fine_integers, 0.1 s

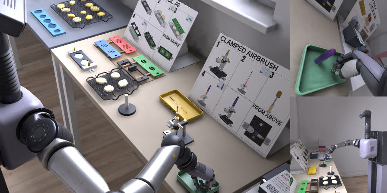R 416 -429 17, 0 0 -100, 64 -77 0, 8, tips 13 29 104, 20 50 105, 5 49 105, -8 34 55. Base. Camera -240 -892 972, 53 59 -61, 74 -68 -1
41606,-42944,1665,-29547,-10624,-29,764,1298,2930,10412,1958,4962,10531,525,4945,10497,-831,3436,5536,0,0,0

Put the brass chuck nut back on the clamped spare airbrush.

41601,-42946,1675,-29546,-10620,-29,100,1294,3142,10409,1958,4462,10531,525,4545,10497,-831,3373,5450,2,3,3
